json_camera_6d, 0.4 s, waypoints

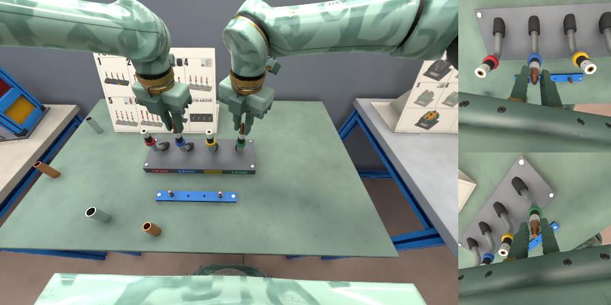R 35 -66 438, 0 59 81, 83 45 -32, 19. L -145 -69 439, -1 59 81, 96 24 -16, 19. Base. Camera 507, 0 -59 -81
{"right": {"position": [0.035, -0.066, 0.438], "rotation": [0.556, -0.672, 0.490, 0.831, 0.451, -0.324], "gripper": 0.019}, "left": {"position": [-0.145, -0.069, 0.439], "rotation": [0.288, -0.774, 0.564, 0.958, 0.237, -0.164], "gripper": 0.019}, "base": [0.000, 0.000, 0.000]}

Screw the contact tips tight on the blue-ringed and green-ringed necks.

{"right": {"position": [0.036, -0.067, 0.437], "rotation": [0.293, -0.775, 0.560, 0.956, 0.238, -0.171], "gripper": 0.000}, "left": {"position": [-0.144, -0.069, 0.439], "rotation": [0.001, -0.807, 0.590, 1.000, 0.001, 0.000], "gripper": 0.000}, "base": [0.000, 0.000, 0.000]}
